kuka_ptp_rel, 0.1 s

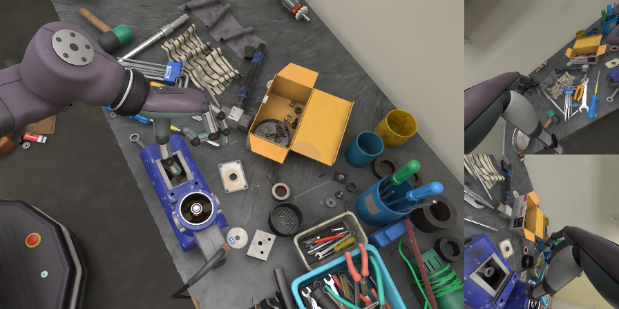R joints -36 33 -21 92 -70 46 45, 721 -175 170, 9 -57 -81, 100 8 5, 53, tips 15 -6 140, 15 89 141, 7 35 80, -9 32 70, -22 32 63. L joints -21 11 6 81 -36 63 29, 611 175 333, 0 0 -100, -100 0 0, 114, tips 15 24 137, 21 -109 141, 4 -109 140, -13 -110 136, -28 -111 118. Torso joints 278. Camera 622 -392 690, 26 33 -91, 87 -49 7

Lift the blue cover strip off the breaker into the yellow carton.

R: PTP_REL {A1 -0.12, A2 -0.31, A3 -0.47, A4 1.57, A5 -0.20, A6 0.13, A7 1.58}
R: GRIP(52.7)
